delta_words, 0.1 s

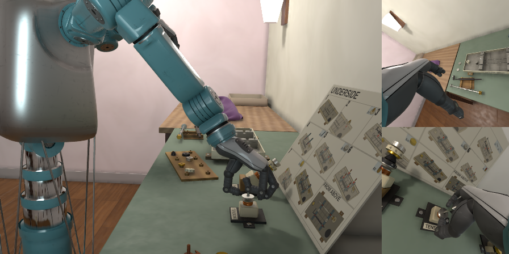R 128 291 689, 0 100 0, 91 0 -42, 22, tips 16 21 107, 17 72 108, 6 44 74. L -95 -16 1360, 0 100 0, -72 0 -70, 96, tips 15 12 123, 21 -106 124, 4 -106 125. Base. Camera 332, 0 19 98, 100 -2 0

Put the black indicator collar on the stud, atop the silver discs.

R up 5 open 1t500500500i500500500m500500501 B500500500
